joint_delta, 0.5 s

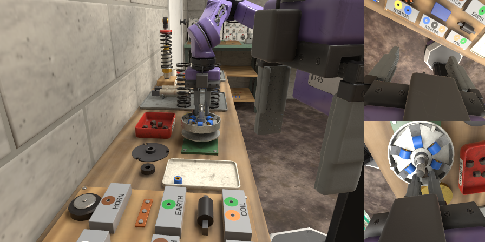R joints 125 52 56 125 -49 -89 18, 407 -176 90, 0 0 -100, 96 -30 0, 18. L joints 155 60 40 106 -23 -115 71, 451 329 241, 0 1 -100, 0 -100 -1, 94. Torso joints 603. Base. Camera 592 517 352, -16 -91 -38, -98 18 -1

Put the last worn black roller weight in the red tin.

R492496497498488511498500 B500500500
